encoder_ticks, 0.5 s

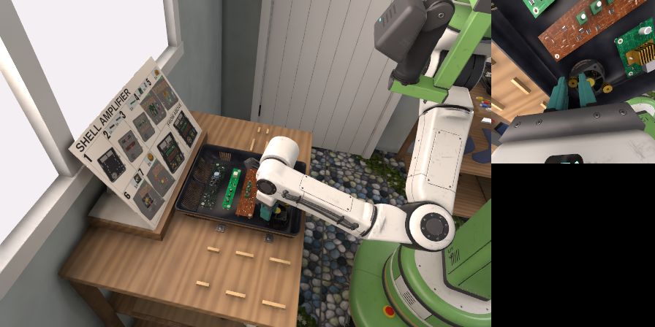R joints -102 57 88 106 -59 -100 -168, 628 277 54, 0 -1 -100, -22 -98 1, 24. Torso joints 421. Base. Camera 548 789 778, 21 -66 -72, -93 -37 7
884,2696,3054,3251,1379,915,140,24,421,0,0,2048

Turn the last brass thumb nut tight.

885,2709,3066,3249,1369,928,199,8,422,0,0,2048
